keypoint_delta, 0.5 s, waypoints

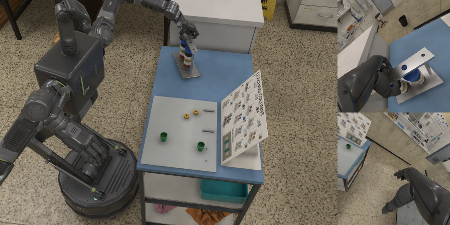R -239 856 563, 0 100 0, 95 0 -32, 96, tips 15 -12 123, 21 106 124, 4 106 125, -13 107 122, -28 104 102. L 152 1089 1495, 1 100 0, -97 0 -24, 19, tips 17 -23 107, 17 -70 107, 6 -45 63, -10 -42 56, -22 -41 51. Base. Camera 1283, 3 76 65, 100 -3 0

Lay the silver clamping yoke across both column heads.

R500500500 L499512501516500503486500496t500490497i501509497m500500500r500500500l500500500 B500500500
